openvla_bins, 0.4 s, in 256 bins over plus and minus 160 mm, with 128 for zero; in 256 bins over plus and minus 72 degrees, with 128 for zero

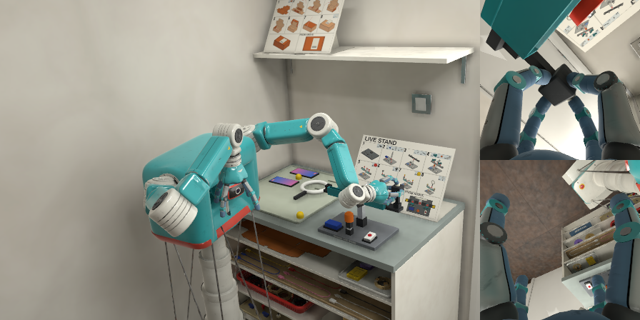R -11 129 1424, 11 93 34, 53 -34 78, 126, tips 0 -73 123, 72 0 123, 0 72 123, -72 0 123. L 560 107 1719, 86 -7 51, -52 -22 83, 29, tips 0 19 122, 22 0 123, 0 -24 122, -23 0 123. Base. Camera 961, -11 -93 -34

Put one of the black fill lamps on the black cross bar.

128 128 128 128 128 128 255 128 128 128 128 128 128 128 128 128 128 128 128 130 137 132 128 128 128 29 128 128 128 128 128 128 128 128 128 128 128 128 128 128 128
